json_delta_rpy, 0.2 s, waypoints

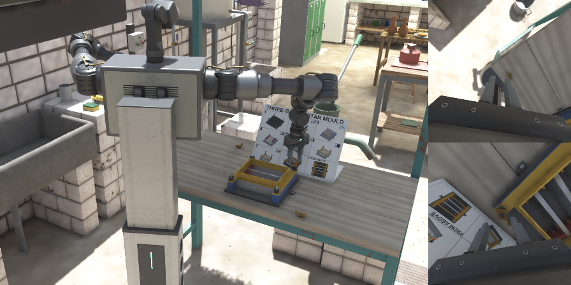R 350 -561 965, 0 0 -100, -57 82 0, 46. L 398 199 1074, 0 0 -100, 31 -95 0, 20. Base. Camera -1524 -359 1933, 90 8 -43, 10 -100 1

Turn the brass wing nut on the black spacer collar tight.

{"right": {"position": {"x": 24.2, "y": -13.4, "z": -0.2}, "rotation": {"roll": 0.0, "pitch": 0.0, "yaw": 8.0}}, "left": {"position": {"x": 0.4, "y": 0.0, "z": -0.2}}, "base": {"forward": -0.1, "left": 0.0, "turn_left": 0.0}}
